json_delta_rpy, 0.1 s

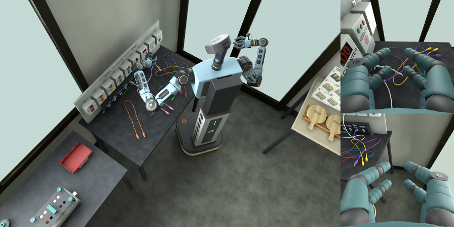R 385 -349 254, 58 70 -42, 77 -64 0, 22, tips 19 -19 131, 19 19 131, -19 19 131, -19 -19 131. L 403 358 255, 58 -69 -42, -76 -64 0, 22, tips 19 19 131, 19 -19 131, -19 -19 131, -19 19 131. Base. Camera -813 614 1731, 43 -15 -89, -28 -96 3

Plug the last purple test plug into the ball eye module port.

{"base": {"forward": -0.1, "left": -0.4, "turn_left": -0.7}}
